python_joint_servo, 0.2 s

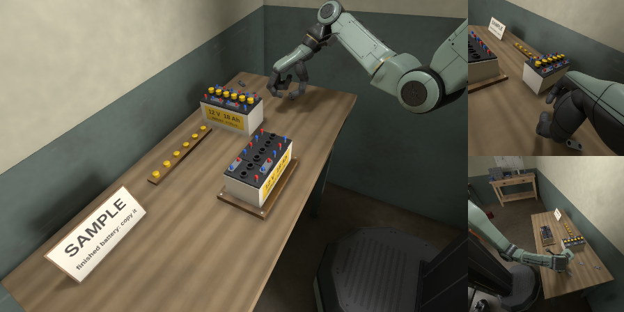R joints 34 15 93 40 -98 -43, 550 -131 65, -13 28 -95, 91 42 -1, 11, tips 22 35 129, 23 77 131, 8 52 89, -13 48 80. Torso joints 678. Base. Camera 279 571 539, 42 -58 -70, -85 -52 -9
arm.servo_j([0.585, 0.255, 1.631, 0.697, -1.705, -0.746])
arm.gripper.move(0.011)
arm.move_thumb(0.022, 0.035, 0.129)
arm.move_index(0.023, 0.077, 0.131)
arm.move_middle(0.008, 0.052, 0.089)
arm.move_ring(-0.013, 0.048, 0.080)
torso.move(0.678)
base.move(0.000, 0.000, 0.000)

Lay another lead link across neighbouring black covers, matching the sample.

arm.servo_j([0.649, 0.363, 1.425, 0.706, -1.697, -0.902])
